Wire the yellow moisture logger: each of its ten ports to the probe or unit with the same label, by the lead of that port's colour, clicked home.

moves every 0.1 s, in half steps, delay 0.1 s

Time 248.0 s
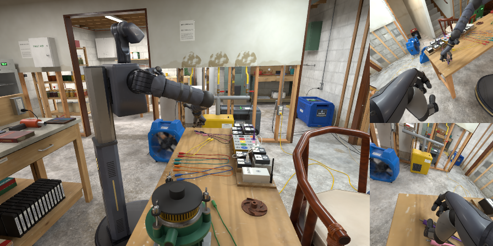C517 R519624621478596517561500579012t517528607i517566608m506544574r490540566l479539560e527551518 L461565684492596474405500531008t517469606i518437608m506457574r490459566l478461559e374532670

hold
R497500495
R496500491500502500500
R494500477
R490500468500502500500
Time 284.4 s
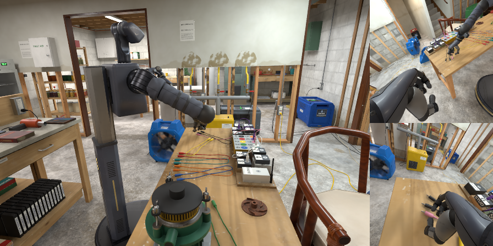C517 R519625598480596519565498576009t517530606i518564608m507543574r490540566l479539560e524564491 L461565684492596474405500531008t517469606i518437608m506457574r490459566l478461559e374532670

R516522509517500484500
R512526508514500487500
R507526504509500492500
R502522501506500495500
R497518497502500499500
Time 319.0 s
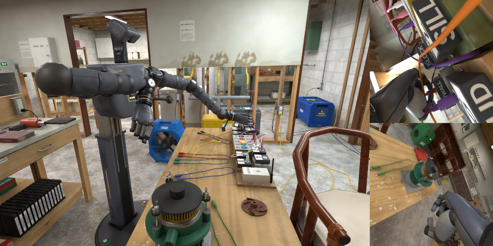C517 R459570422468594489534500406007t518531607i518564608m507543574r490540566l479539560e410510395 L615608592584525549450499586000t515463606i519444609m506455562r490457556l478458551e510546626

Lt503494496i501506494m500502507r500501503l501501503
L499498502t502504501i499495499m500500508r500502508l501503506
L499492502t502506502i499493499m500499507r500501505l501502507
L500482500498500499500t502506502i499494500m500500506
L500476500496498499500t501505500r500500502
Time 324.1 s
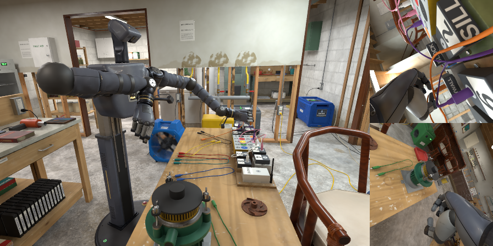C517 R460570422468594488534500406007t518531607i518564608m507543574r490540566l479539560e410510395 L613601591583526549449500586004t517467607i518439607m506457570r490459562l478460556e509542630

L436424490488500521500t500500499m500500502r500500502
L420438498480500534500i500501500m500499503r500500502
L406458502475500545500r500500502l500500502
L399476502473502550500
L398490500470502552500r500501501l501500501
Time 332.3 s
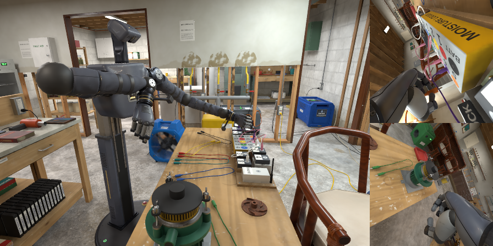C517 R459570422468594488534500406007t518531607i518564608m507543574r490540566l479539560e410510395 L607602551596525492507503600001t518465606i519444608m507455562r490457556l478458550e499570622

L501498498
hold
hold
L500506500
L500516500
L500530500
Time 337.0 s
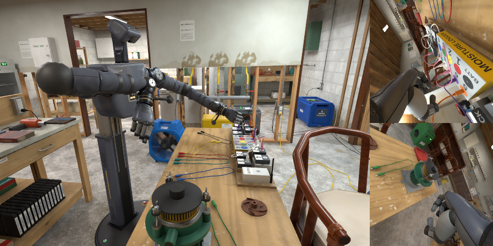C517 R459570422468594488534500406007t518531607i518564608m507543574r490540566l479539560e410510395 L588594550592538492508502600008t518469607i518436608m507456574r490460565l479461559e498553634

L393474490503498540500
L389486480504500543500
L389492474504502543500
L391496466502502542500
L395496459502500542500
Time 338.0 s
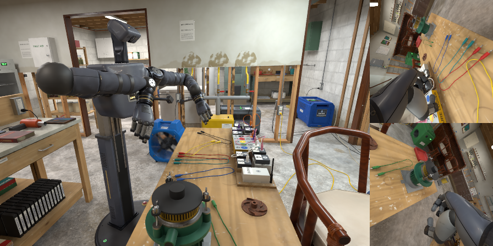C517 R459570422468594488534500406007t518531607i518564608m507543574r490540566l479539560e410510395 L527590532538592498505500600008t518469607i518437608m507456574r490460566l479461559e503535637

L408536436502500542500
L412558431502500542500e539566428
L415574428502500542500
L417582426503500540500
L422586425503500540500
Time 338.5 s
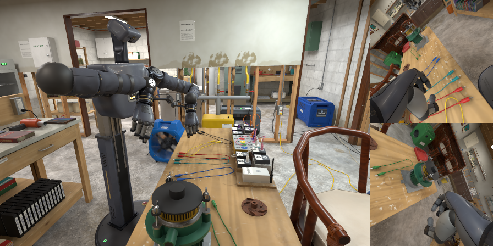C517 R459570422468594488534500406007t518531607i518564608m507543574r490540566l479539560e410510395 L501605513498600500505500600008t518469607i518437608m507456574r490460566l479461559e513552619

L434580433501500534500
L449568446500500527500
L466548465499500516500
L486528483500500508500
L497512495
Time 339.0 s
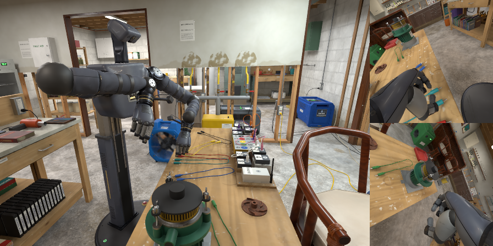C517 R459570422468594488534500406007t518531607i518564608m507543574r490540566l479539560e410510395 L486623498472596502506500600008t518469607i518437608m507456574r490460566l479461559e513571600

hold
hold
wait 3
L499500502
hold
hold
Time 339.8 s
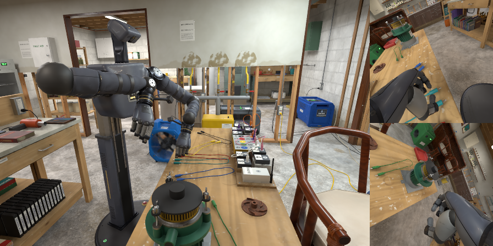C517 R459570422468594489534500406007t518531607i518564608m507543574r490540566l479539560e410510395 L486624498472596502506500600008t518469607i518437608m507456574r490460566l479461559e512571600

L500500500t500501500i500499500
L501506496504498499500t500503500i500498500
L502514492509498498500
L503518484515498498500
L504520478521498498500
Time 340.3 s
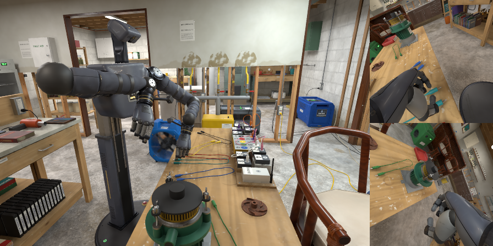C517 R459570422468594488534500406007t518531607i518564608m507543574r490540566l479539560e410510395 L486626497473596506505495600011t517471607i518435608m507456574r490460566l479461559e513572598

L504522480519500499500
L501524488511500499500
L502524494504500499500
L501520498
L498512493498500499500
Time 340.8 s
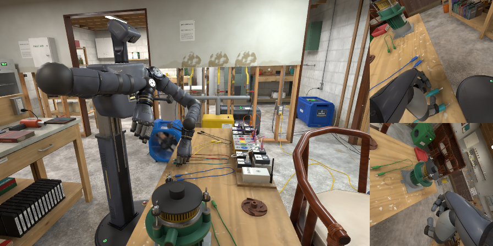C517 R459570422468594488534500406007t518531607i518564608m507543574r490540566l479539560e410510395 L487632494473595517504483598011t518472607i518435608m507456574r490460566l479461559e514575588

L498506487494500500500
L499502483487500501500
L501504484481500501500
L501506490481500501500
L501504498483500501500
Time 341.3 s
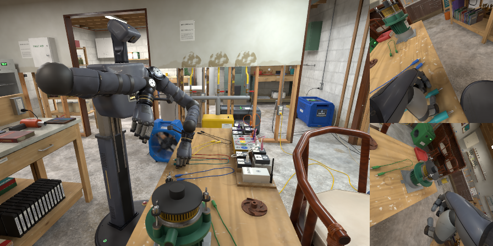C517 R459570422468594489534500406007t518531607i518564608m507543574r490540566l479539560e410510395 L486634490473596507504494600011t518472607i518436607m507456574r490460566l479461559e512577589

L500504500
Li500499501
Li499499500
hold
Lt500496500i500504500
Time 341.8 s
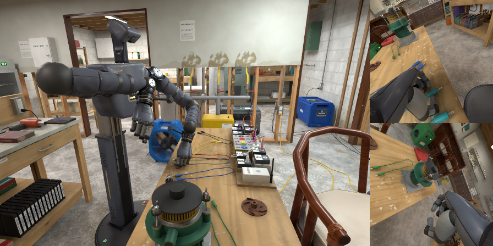C517 R459570422468594488534500406007t518531607i518564608m507543574r490540566l479539560e410510395 L487634489473596501504500600011t518472606i517435607m507456574r490460566l479461559e511577591

Lt500495500
hold
Li501505500
hold
Lt499498500i500504500
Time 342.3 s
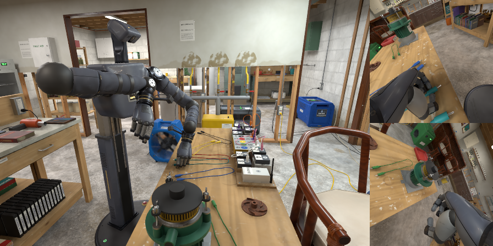C517 R459570422468594489534500406007t518531607i518564608m507543574r490540566l479539560e410510395 L487634489473596501504500600004t518467606i518440607m507456574r490460566l479461559e511577591

Li499500500
Lt500497498i501504498m500500499r500499499
Lt501491496i502509495m500500497r500500497l500500498
Lt502487493i503514492l501500497
Li502512493m500500497r500500497
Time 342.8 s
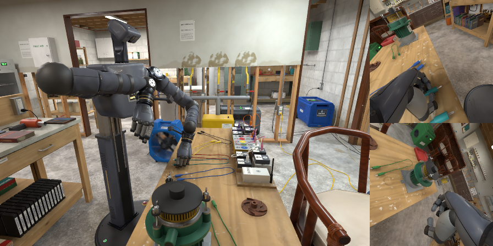C517 R459570422468594489534500406007t518531607i518564608m507543574r490540566l479539560e410510395 L487634489473596501504500600001t518465605i519443606m507456572r490460564l478461558e511577591

Lt501486493i502513493m500500497r500500497l501499497
Lt501490496i502509496m500500497r500500497
Li500510495m500500497r500500497l500500498
Lt502488494i500512493m500500497r500500497l500500498
L500500500t502487493i501513492m500500497l500500498
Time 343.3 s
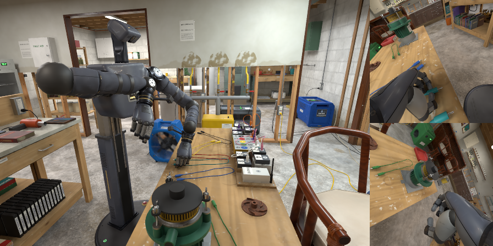C517 R459570422468594488534500406007t518531607i518564608m507543574r490540566l479539560e410510395 L486634489473596501504500600000t517465605i519444607m507456568r490460560l479460554e511577591

L500492500i503513493m500500497r500499498l500499498
L502476501t502488494i500512493m500500497l500499498
L511440499498498499500t502493497i500507497r499499499e521474506
L521406500497498497500t502495498i500506498m500499498r499499499l500499499
L541384501493496494500i498506497
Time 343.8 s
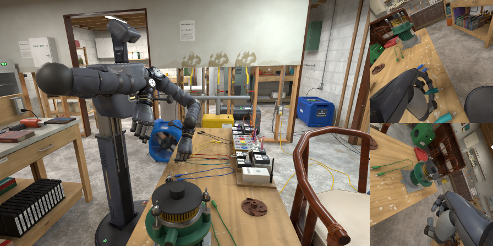C517 R459570422468594489534500406007t518531607i518564608m507543574r490540566l479539560e410510395 L488625489473596500504501600000t517465606i521444608m507456563r490459557l478459551e513575592

L557374504490494493500t502494497r500498499
L569372505486492490500t502492496i502508495
L574372505482490489500t501490495i502509494
L574374503481490488500t501489494i502511493
L574376505481492486500t502487494i502512493
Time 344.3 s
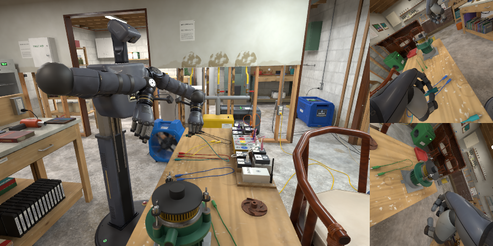C517 R459570422468594489534500406007t518531607i518564608m507543574r490540566l479539560e410510395 L506590490483598486497514599001t518465606i519444607m507455563r490457556l478458551e520560599

L574374505481492486500t502486492i502513492
L570372503479492486500e513448514
L557368498479494488500t502485492i503514492e514448508
L542362493479494488500
L522358488479494486500
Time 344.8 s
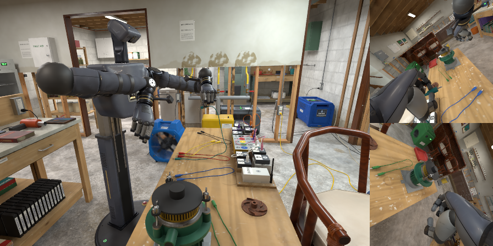C517 R459570422468594488534500406007t518531607i518564608m507543574r490540566l479539560e410510395 L525553490497594466493533594000t518465605i519444607m507455563r490457556l478458551e524546603

L509356484479496486500t502489495i502511494
L507356481479496488500t502491496i502509495
L507356481479496488500t502490495i502510494
L507356483479496486500t502488494i501512493
L507356483479496486500t501486493i501513492e514440460
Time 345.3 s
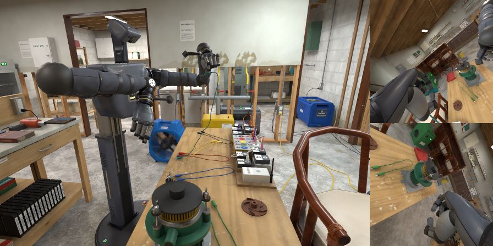C517 R459570422468594488534500406007t518531607i518564608m507543574r490540566l479539560e410510395 L528509484512584447495554584000t519465606i520444608m507455563r490457556l478458551e530530593

Re500502500 L505358483477498487500t502485492i502514491e509438461
L503360482477500487500i503514491
L502378480481500488500
L494408471484500489500
L474466453490500493500
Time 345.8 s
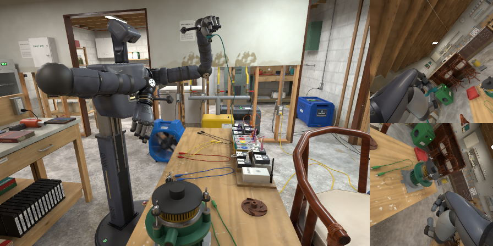C517 R459570422468594488534500406007t518531607i518564608m507543574r490540566l479539560e410510395 L529475479521572434501568574000t518465606i519444608m507455563r490457556l478458551e532517583

L457518433495498494500
L441556414501498490500
L430576403506496485500
L425584399514492479500t501489495i502511494
L432590405518490474500t501494497i501507496
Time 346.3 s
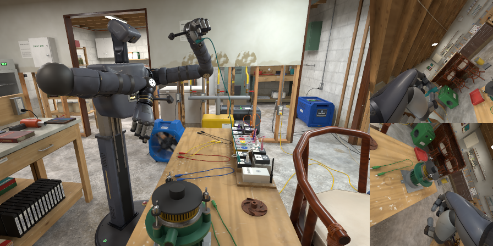C517 R459570422468594488534500406007t518531607i518564608m507543574r490540566l479539560e410510395 L515486457530570435507566574000t519465606i519444608m507455563r490457556l478458551e532515567

L461608435519490470500t501493497e488506440
L497626468521488471500t501491496i501509495e496522476
L530632503521486471500t501489495i502510494
L550634523521484471500t501487494i502512493
L556632529521484471500t502486493i503513492
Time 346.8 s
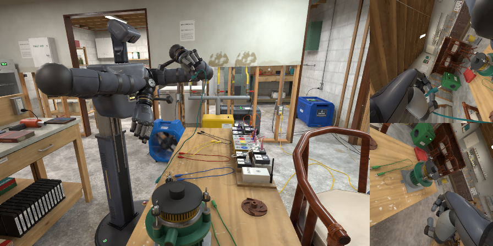C517 R459570422468594489534500406007t518531607i518564608m507543574r490540566l479539560e410510395 L514518446556569454513547587000t519465606i519444608m507455563r490457556l478458551e530519555

L555632526521484471500t502485492i503515490e504548524
L554632524523482471500e500548515
L553634526521480471500t502487493i503513492e496550505
L555634526520478473500t502488494i503512493e494554500
L557630525520478473500t501490495i502510494e490556497
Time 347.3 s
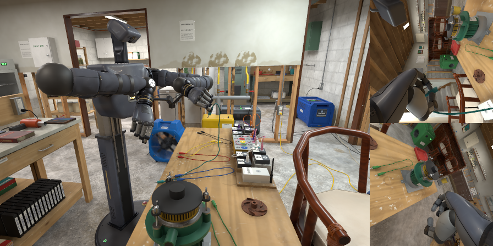C517 R459570422468594489534500406007t518531607i518564608m507543574r490540566l479539560e410510395 L530555455580557479507526596000t519465606i519444608m507455563r490457556l478458551e531534560

L568626518520478473500t501491496e487552488
L582614505518478472500t500494497i501507496e484546477
L604586484518478472500t501492496i502508495e481530457
L623560465516478473500t501490495i502510494e478518439
L629546458512482481500t501488494i502511493e475512435
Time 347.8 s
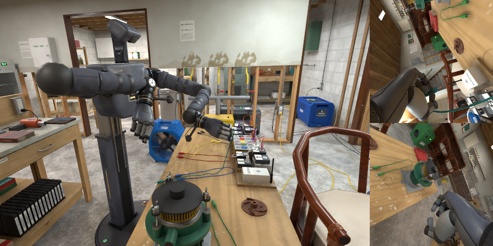C517 R459570422468594488534500406007t518531607i518564608m507543574r490540566l479539560e410510395 L554584457594535507489507599001t519465606i519444608m507455562r490457556l478458551e527546554

L624542459508486486500t502486493i503513492
L599554468504492493500t501485492i502515490
L564568481501498498500t502485492
L532554490
L509532496
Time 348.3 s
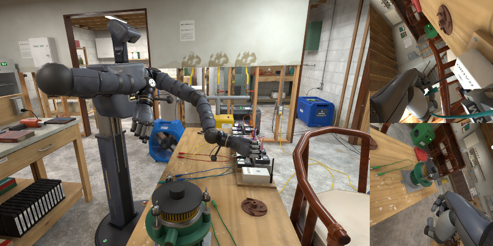C517 R459570422468594488534500406007t518531607i518564608m507543574r490540566l479539560e410510395 L581601449595524518480503598000t518465606i519444608m507455562r490457556l478458551e516555536

L501514498t502487493i502513491
Lt501491496i501509494
Lt501494498i501507496
hold
hold
